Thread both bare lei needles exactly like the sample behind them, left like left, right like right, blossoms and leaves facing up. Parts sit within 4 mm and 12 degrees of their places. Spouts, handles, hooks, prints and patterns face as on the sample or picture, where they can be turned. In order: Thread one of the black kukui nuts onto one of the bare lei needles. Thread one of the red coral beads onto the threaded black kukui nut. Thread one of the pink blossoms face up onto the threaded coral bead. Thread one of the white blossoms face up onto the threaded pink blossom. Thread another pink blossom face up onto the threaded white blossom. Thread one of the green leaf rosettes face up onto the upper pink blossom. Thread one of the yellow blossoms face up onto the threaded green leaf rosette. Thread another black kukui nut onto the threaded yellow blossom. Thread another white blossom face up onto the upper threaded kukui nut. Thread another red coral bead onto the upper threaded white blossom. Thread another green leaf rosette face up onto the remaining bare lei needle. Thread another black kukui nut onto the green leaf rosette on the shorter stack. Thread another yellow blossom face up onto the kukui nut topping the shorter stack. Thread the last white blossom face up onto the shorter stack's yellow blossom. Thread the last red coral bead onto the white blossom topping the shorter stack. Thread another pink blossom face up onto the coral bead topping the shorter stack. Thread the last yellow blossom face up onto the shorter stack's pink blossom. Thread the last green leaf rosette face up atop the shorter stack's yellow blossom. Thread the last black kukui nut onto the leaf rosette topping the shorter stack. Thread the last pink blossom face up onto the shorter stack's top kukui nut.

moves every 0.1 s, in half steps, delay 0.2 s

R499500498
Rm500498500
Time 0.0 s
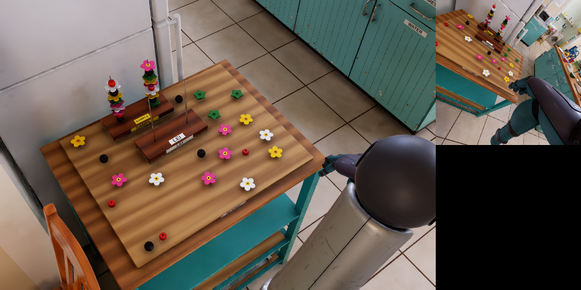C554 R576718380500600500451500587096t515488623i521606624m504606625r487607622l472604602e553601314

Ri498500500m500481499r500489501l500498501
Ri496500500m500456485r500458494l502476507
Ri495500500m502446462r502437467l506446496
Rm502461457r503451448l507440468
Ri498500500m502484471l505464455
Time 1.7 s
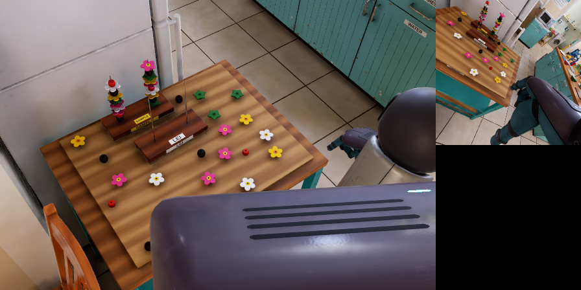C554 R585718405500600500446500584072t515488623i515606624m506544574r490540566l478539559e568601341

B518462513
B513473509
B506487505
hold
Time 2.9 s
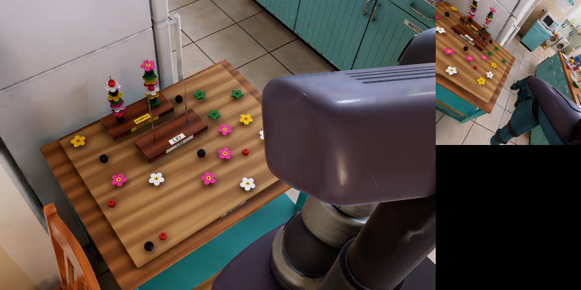C554 R591718426500600500442500582072t515488623i515606624m506544574r490540566l478539559e576601359

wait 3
R499498498e494506494
Re489512490
Re484516486
Re482520485
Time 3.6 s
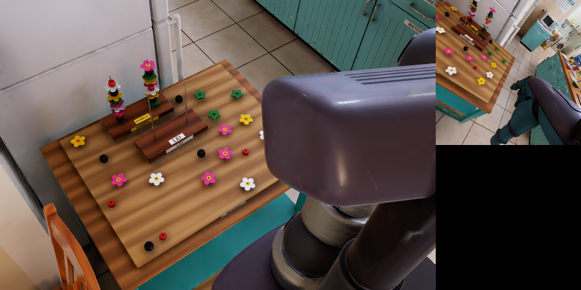C554 R591718426500600500442500582072t515488623i515606624m506544574r490540566l478539559e576601358

Re479524485
Re477528481
R499498498e476532480
Re474536476
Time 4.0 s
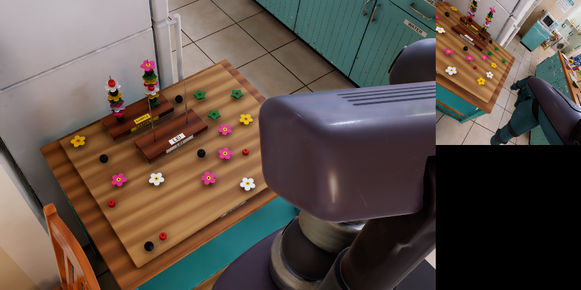C554 R591718426500600500442500582072t515488623i515606624m506544574r490540566l478539559e573605356

Re474540476
Re473542475
Re474544476
Re474546476
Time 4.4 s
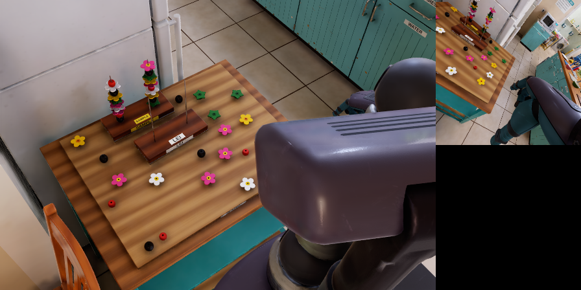C554 R591718426500600500442500582072t515488623i515606624m506544574r490540566l478539559e569611352

Re475548478
Re476548477
Re477548479
Re480548479
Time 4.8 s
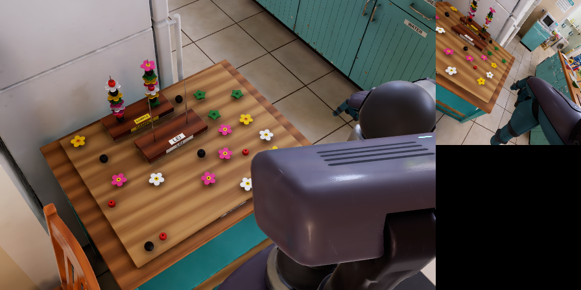C554 R591718426500600500442500582072t515488623i515606624m506544574r490540566l478539559e564618348

Re481550481
Re481550481
Re482552483
Re482552483
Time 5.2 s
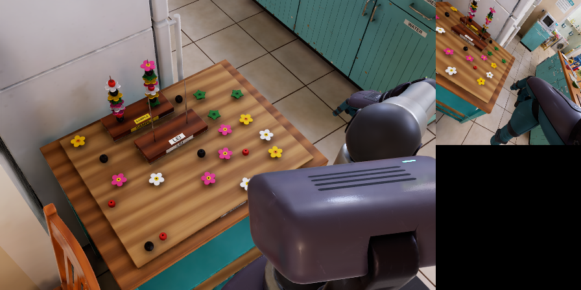C554 R591718426500600500442500582072t515488623i515606624m506544574r490540566l478539559e561625345

Re483554484
Re486550485
Re488542488
R500502500e493532493
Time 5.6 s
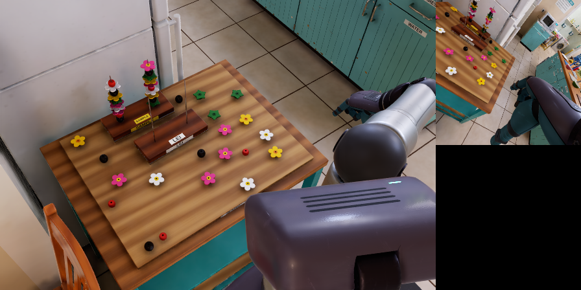C554 R591718426500600500442500582072t515488623i515606624m506544574r490540566l478539559e559634343

Re495524496
hold
hold
hold
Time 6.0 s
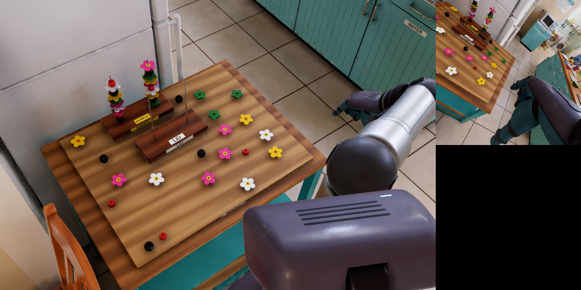C554 R591718426500600500442500582072t515488623i515606624m506544574r490540566l478539559e558638342

hold
R487504498t500503501i500497501
R471508499t500512502i500489502
R443516500t500511501i500489501
R418524501t500512500i500487500
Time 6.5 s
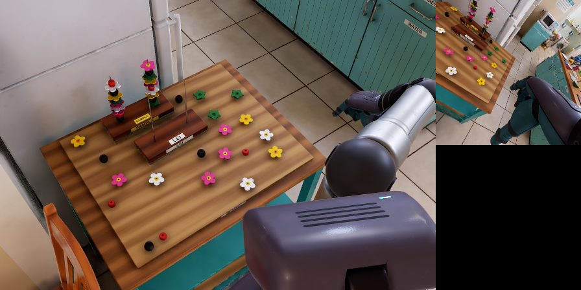C554 R590719426500600500442500582065t515492624i515600625m506544574r490540566l478539559e557638341

R393532502500498500500t500509500i500489500
R376536501t500511500i500488500
R366540503498498504500t500512500i500488500
R361542503495498508500t500510500i500495500
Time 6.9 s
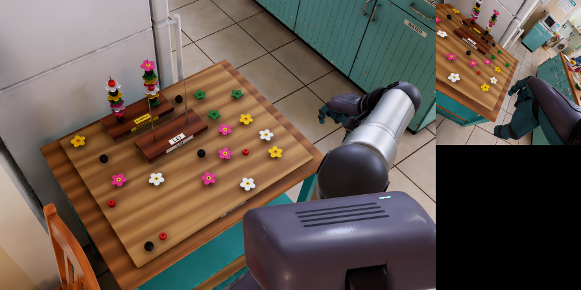C554 R575723427500600500442500581042t515507625i515584626m506544574r490540566l478539559e552638337

R361542503495498510500t500508500i500495500
R361542503495498510500t500506499i500491499m500500499r500500499
R360542501495498510500t500501500i500497500m501500500r500501500
R362542500495498510500t501509498i501490498m500500499r500500499
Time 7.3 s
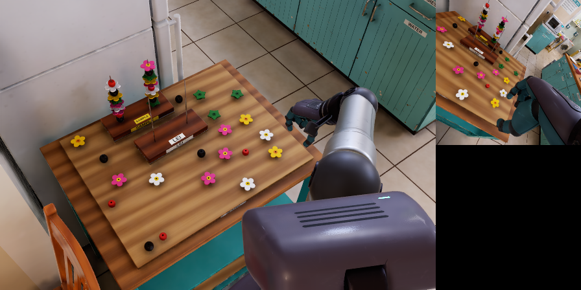C554 R553729428496600497441500581026t515518624i515574625m506544574r490540566l478539559e550637335

R363542502493498511500t500499500i500503500m500500501r500500501
R363542502493498511500
R361540503495498510500t499496501
R361540503496500512500
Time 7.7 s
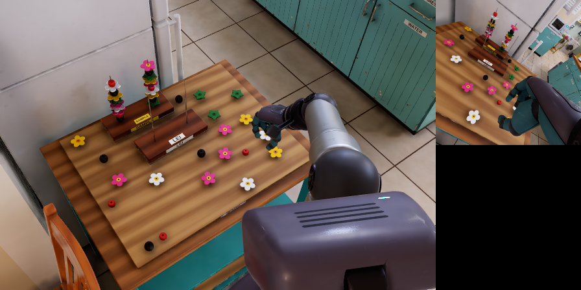C554 R532736428491599493440500580023t515520624i516573625m506543574r490540566l478539559e551637338

R361542503496500512500
R361542503495498510500e509516565
R362542505495498510500e506520574
R362540505495498510500
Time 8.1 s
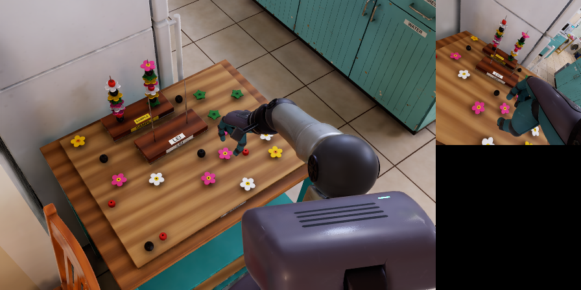C554 R510743429485598490440499580026t515519625i515575625m506543575r490540566l478539559e552639346

R361540503496498512500
R360540501496498512500
R360540501493498511500
R361540503493498511500
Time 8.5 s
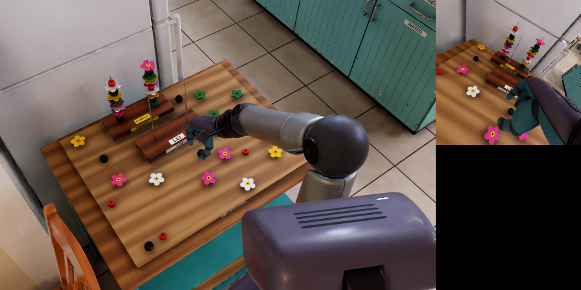C554 R488749429480597487439498579026t515519625i515575625m506543575r490540566l478539559e551642359

R362542505495498510500
R363542509495498510500
R363542514495498510500
R364542520493498511500
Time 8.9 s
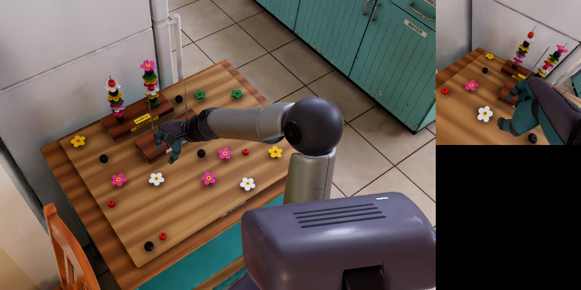C554 R466756430475595483438498578026t515519625i515575625m506543575r490540566l478539559e543648373

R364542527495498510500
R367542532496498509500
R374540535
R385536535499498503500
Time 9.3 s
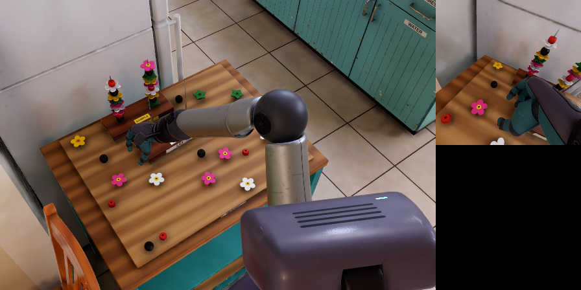C554 R444762434470593479437497577026t515519625i515575625m506543575r490540566l478539559e530657384

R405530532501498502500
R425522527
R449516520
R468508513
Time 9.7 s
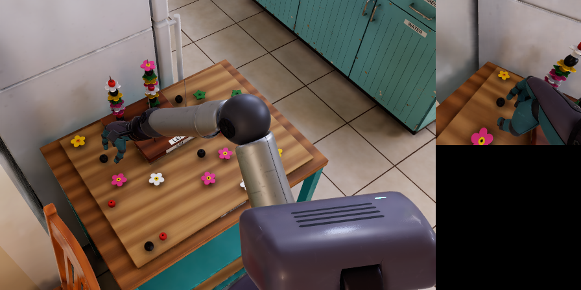C554 R427768439469593478436497577026t515519625i515575625m506543575r490540566l478539559e516666387

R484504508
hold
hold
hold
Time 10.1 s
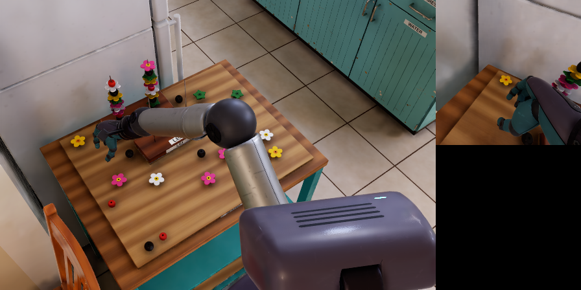C554 R423769441469593479436497577026t515519625i515575625m506543575r490540566l478539559e512669388

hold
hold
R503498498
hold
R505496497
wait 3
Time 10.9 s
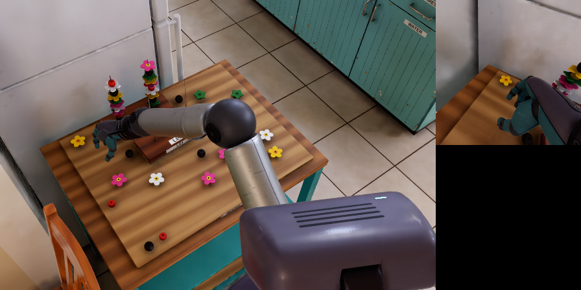C554 R423769441469593479436496577026t515519625i515575625m506543575r490540566l478539559e512669388

hold
R514498503
R525498506501502497500
R533498508508504490500
R537498508515506482500
R540496508521508473500
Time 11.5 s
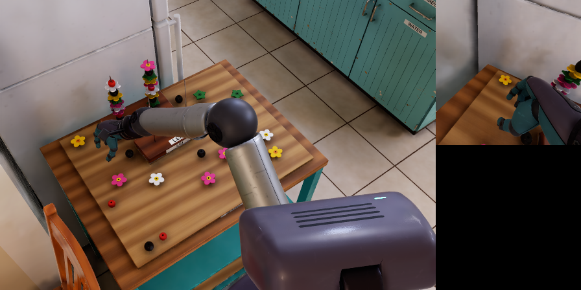C554 R425769442470593479436497577026t515519625i515575625m506543575r490540566l478539559e513668387

R546496510525508468500
R547494511527508467500
R544494511527508467500
R540496511521508473500
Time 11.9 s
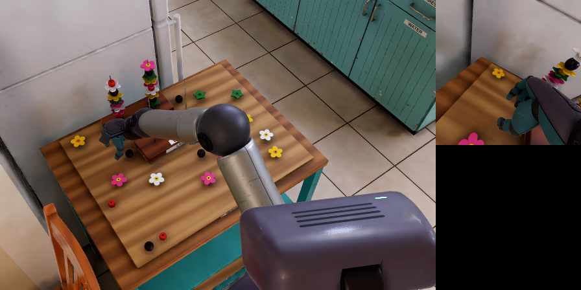C554 R432769444482598490439497579026t515519625i515575625m506543575r490540566l478539559e505664376

R536498509515506479500
R530502507511506487500
R525506506
hold
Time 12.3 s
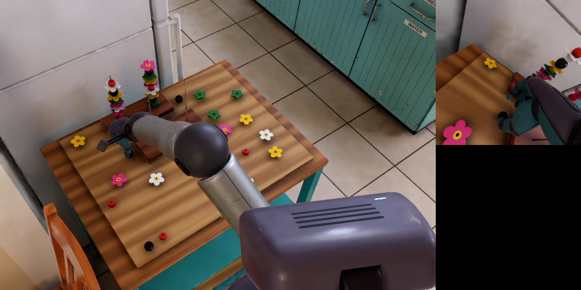C554 R438769446496600501442497581026t515519625i515575625m506543575r490540566l478539559e497664366

hold
hold
hold
R503510501
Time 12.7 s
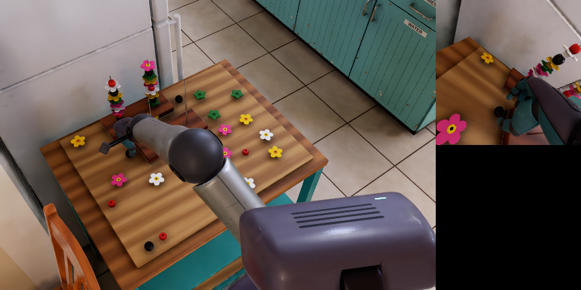C554 R440770446498600503443496582026t515519625i515575625m506543575r490540566l478539559e496664365

R503522501
R504532502
R503536501
R503532501
R503524501
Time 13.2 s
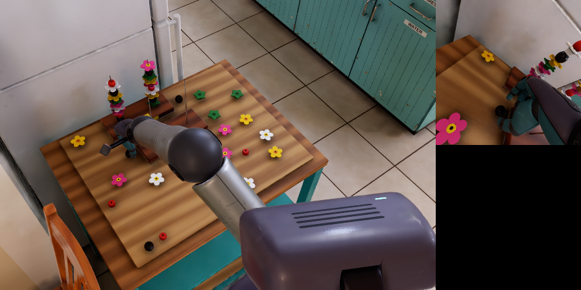C554 R441774447499600503443497582026t515519625i515575625m506543575r490540566l478539559e495666367

hold
hold
hold
hold
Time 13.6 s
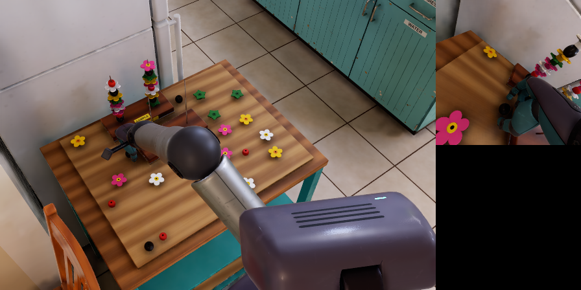C554 R441778447499600503443497582026t515519625i515575625m506543575r490540566l478539559e495667369

Rt500507500i499496500
hold
Rt500506500i500496500
Rt500505500i500496500
Rt500505500i500496500
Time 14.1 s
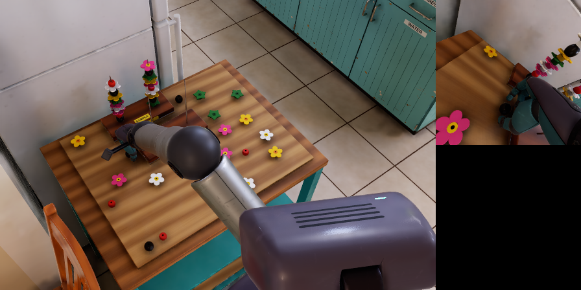C554 R441778447498600503443496582018t515525625i515572625m506543574r490540566l478539559e495667369

Rt500505500i500496500
Rt500505500i500496500
Rt500505500i500496500
Rt500503499i500498500r500500499
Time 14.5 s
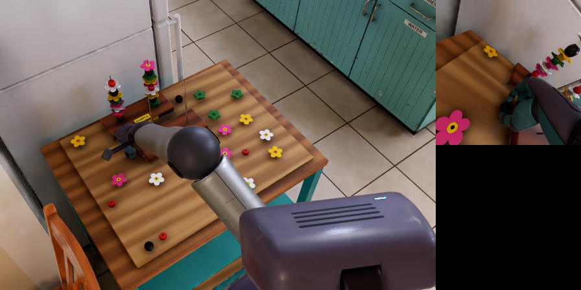C554 R441778447498600503443496582011t515530625i515568625m506543574r490540566l478539559e495667369

Rt500506497i501493498m500500497r500500497l501501498
Rt500508497i501491497
Rt500509498i501491498m500500497r500500497l501501497
Rm500500497r500500497
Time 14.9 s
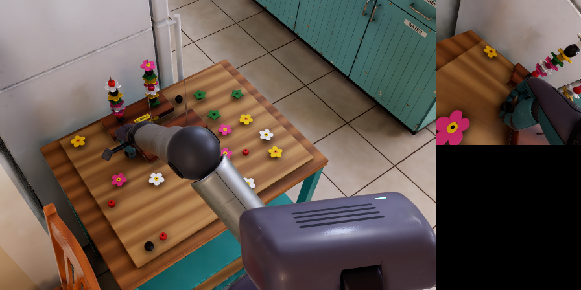C554 R441778447498600503443496582009t515531624i515567625m506544573r490540565l479539558e495667369

Rm500500497r500500497l500500498
Rm500500497r500500497l500500498
hold
Rm500500497r500500497l500501498
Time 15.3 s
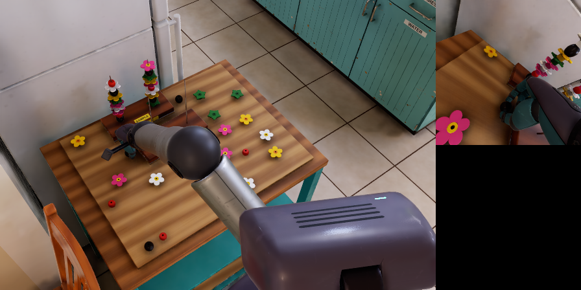C554 R441778447498600503443496582008t515532624i515567625m507544569r490540561l479540555e495667369

hold
Rm500500497r500501498l500501498
R502496499
R500494496m500501498r499501499l500501498
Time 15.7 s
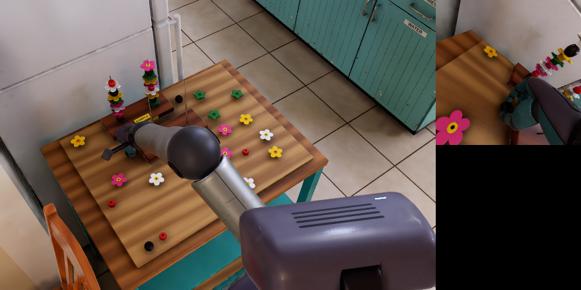C554 R441778447498600503443496582008t515532624i515567625m507544565r490540558l479541553e495667369

R493492493
R485490488m500501499r500501499
R469492479
R456496471
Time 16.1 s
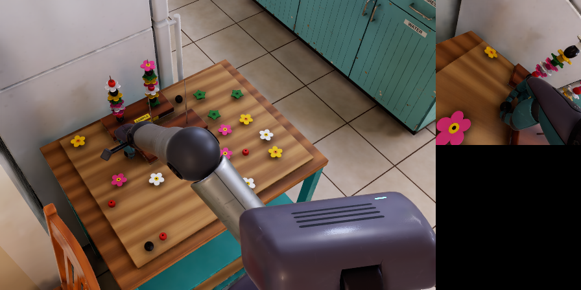C554 R439777446498600503442496582009t515532624i515567625m507545563r490541557l478542551e494667368

R456500471r499501499
R466504476
R482504485
R491504494
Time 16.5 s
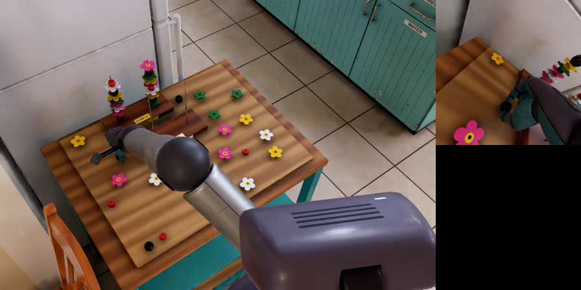C554 R433777442498600503442496582009t515532624i515567625m507545563r490542556l478542551e489669363

R498502497
hold
hold
hold
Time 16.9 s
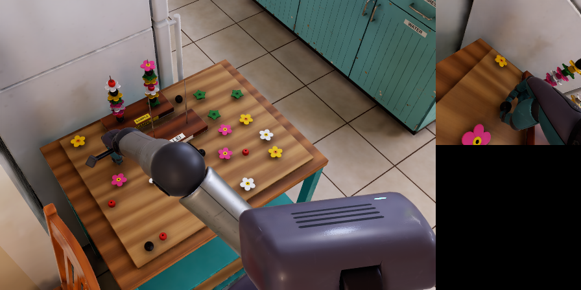C554 R432777441499600503443496582009t515532624i515567625m507545563r490542556l478542551e488670362

Rt500504499i501496499
Rt500501500i500499500
R502496499t500498500i500502500
Rt500496500i500504500
Rt500487500i500510500m500499503r500499502l500499501
Ri500508500m500499506r501497503l501497503
